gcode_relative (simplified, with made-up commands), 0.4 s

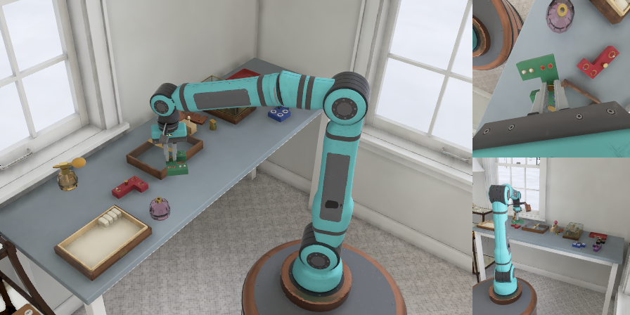R 434 395 907, 1 0 -100, 31 95 0, 13. Base. Camera -862 846 1956, 70 -38 -61, -46 -89 2

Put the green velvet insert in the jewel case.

G91 G1 X-42.9 Y99.4 Z0.3 A0.1 B0.0 C13.7 S0.0
